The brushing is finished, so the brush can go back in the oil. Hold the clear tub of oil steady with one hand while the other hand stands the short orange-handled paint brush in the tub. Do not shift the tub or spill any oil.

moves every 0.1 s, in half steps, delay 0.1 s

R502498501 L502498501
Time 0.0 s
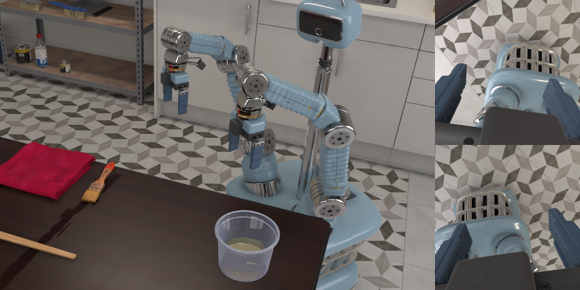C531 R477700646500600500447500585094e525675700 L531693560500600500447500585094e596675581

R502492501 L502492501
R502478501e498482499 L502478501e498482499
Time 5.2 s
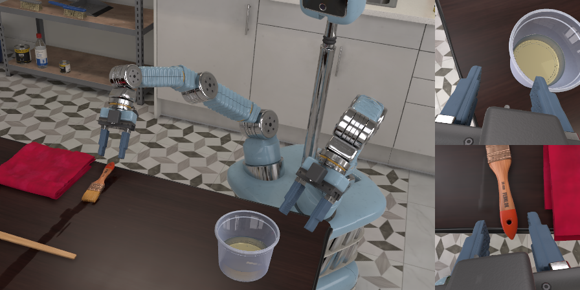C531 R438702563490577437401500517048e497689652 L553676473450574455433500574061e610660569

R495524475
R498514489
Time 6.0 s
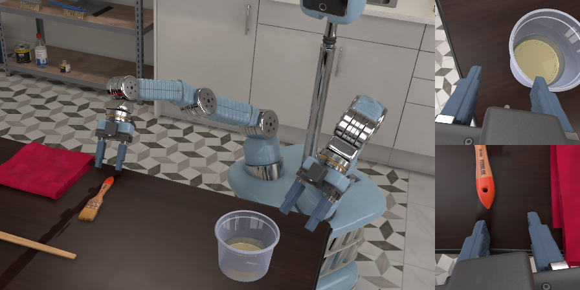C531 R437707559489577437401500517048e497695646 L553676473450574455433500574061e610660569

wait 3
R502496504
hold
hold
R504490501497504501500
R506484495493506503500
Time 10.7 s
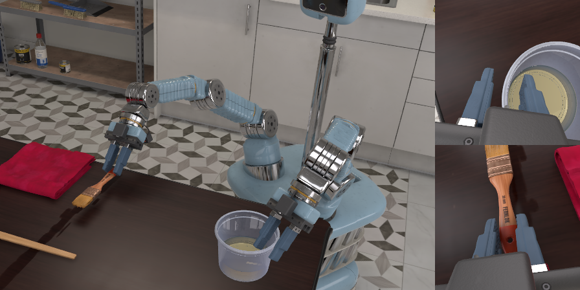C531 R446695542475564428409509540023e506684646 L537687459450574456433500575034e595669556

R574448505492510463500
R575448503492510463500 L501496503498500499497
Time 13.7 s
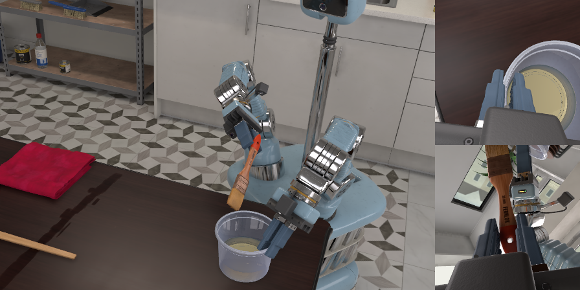C531 R534656512519512402571567522023e530669647 L537687459450574456433500575012e595669556

R525496493495504482500
R513496499
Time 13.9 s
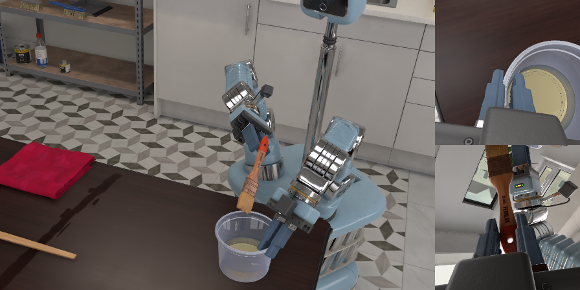C531 R537656510517508402577561518023e532669646 L537687459450574456433500575012e595669556

R506496502
R502494504500500500500
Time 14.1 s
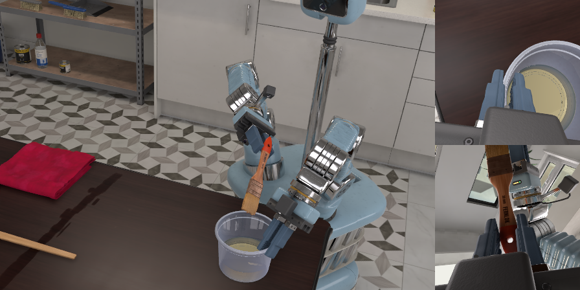C531 R538657510517507402578559518023e531669646 L537687459450574456433500575012e595669556

R501496503
hold
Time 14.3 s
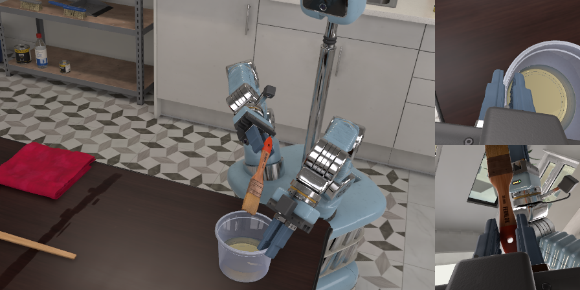C531 R538656510517507402578559518023e532669646 L537687459450574456433500575012e595669556

R499500502499502497500
R498504496500504493500
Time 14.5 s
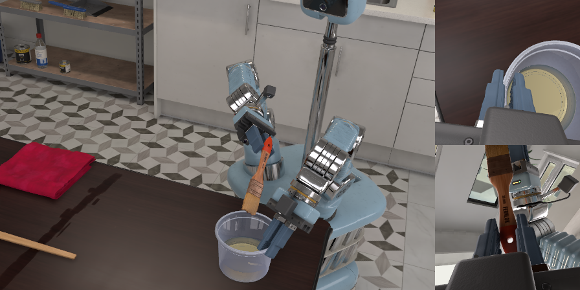C531 R538656510517507402579559518023e532669646 L537687459450574456433500575012e595669556

R496512488503506485500
R492522480506508477500
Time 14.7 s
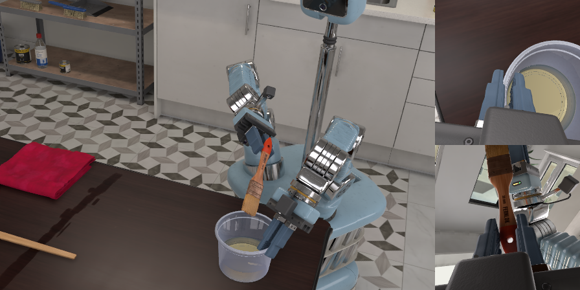C531 R538657509516507401581556517023e533669645 L537687459450574456433500575012e595669556

R489530473506512470500
R486534471505514467500
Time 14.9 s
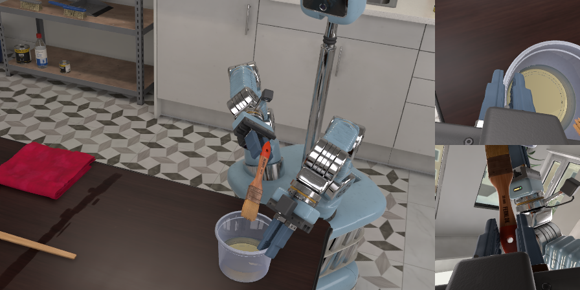C531 R537661506513508401586548516023e535671643 L537687459450574456433500575012e595669556

R485536468508514467500
R484538467509514465500
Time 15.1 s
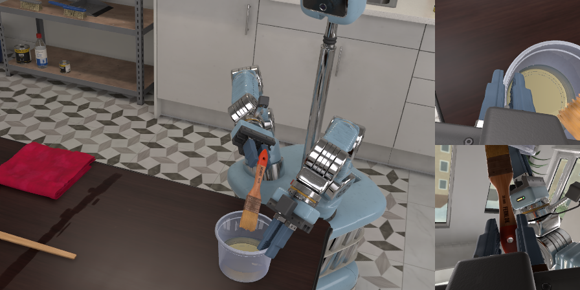C531 R535664503509509401592537512023e537673639 L537687459450574456433500575012e595669556

R485536468508514467500
R484536470505512467500
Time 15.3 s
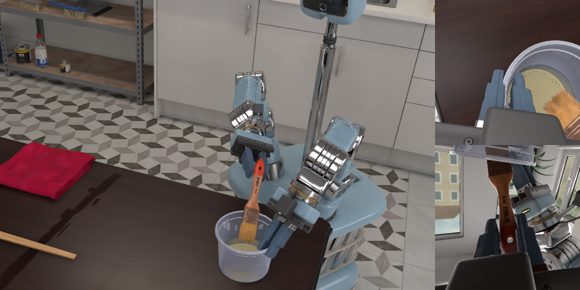C531 R534669499506512401596525509023e540676635 L537687459450574456433500575012e595669556

R486534474505510472500
R489530480504508481500
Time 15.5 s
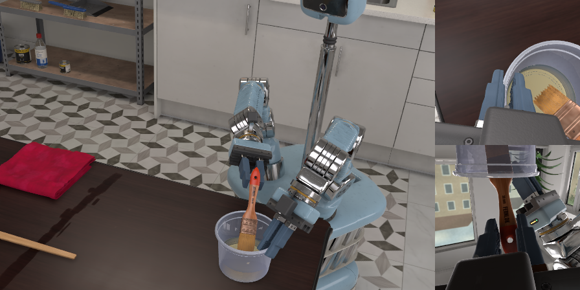C531 R532673496504514401599514506023e542679631 L537687459450574456433500575012e595669556

R492524487502506487500
R495520494501504491500
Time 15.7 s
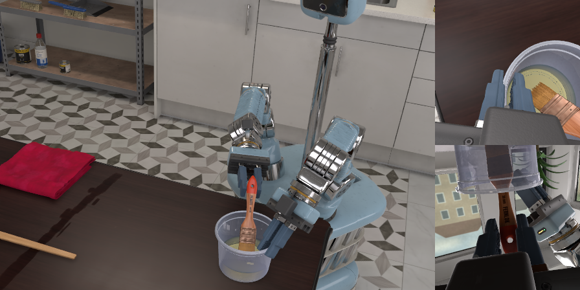C531 R531676494502515401600507503023e542681630 L537687459450574456433500575012e595669556

R497514498502504494500
R498508499
